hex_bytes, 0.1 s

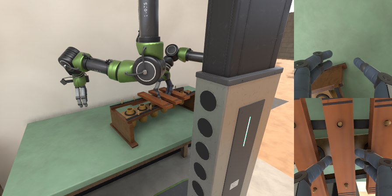R 81 325 841, 1 100 2, 81 -2 58, 46, tips 0 -31 145, 12 32 147, -12 32 147. L -334 304 729, 0 100 0, -19 0 98, 44, tips 0 31 146, 12 -30 147, -12 -30 147. Base. Camera 475, -2 38 93, 100 4 0

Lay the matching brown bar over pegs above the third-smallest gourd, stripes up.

86D8B473D7FD7F98CC8DB800800800800800800800800800800800800800800800A78800800800800800800800800800800800800
